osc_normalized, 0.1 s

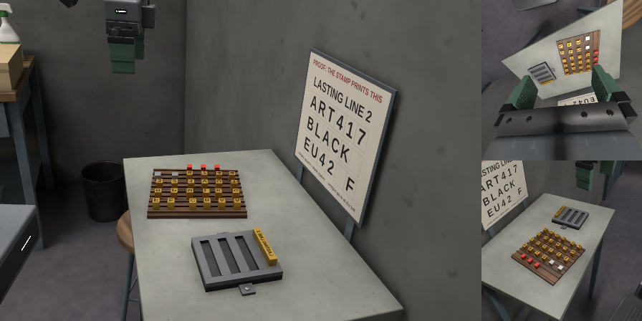R 375 211 1182, 0 0 -100, 0 100 0, 94. Camera 512 -533 1369, 9 89 -45, 99 -6 8

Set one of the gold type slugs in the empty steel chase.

[0.000, 0.001, 0.000, 0.001, 0.000, 0.000, -0.15]
